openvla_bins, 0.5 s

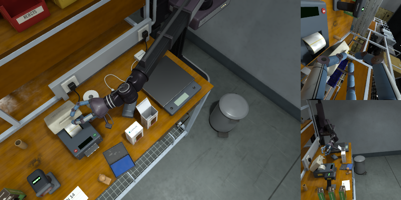R -314 79 919, -90 43 7, -29 -45 -85, 25, tips 0 -20 147, 18 10 147, -18 10 147. Camera 1090, 1 -46 -89

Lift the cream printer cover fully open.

101 133 140 134 122 85 45 128 128 128 128 128 128 128 128 128
